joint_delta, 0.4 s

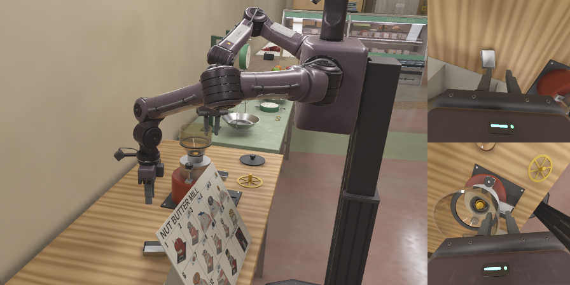R joints 114 14 -116 103 -66 18 58, 441 -28 283, 1 -1 -100, -87 -49 0, 28. L joints 96 45 -119 78 -66 9 -41, 542 319 174, 0 0 -100, 25 -97 0, 30. Torso joints 818. Base. Camera 98 1282 780, 23 -90 -37, -97 -26 3

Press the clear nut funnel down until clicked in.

R530502523491471539490540 B500500500
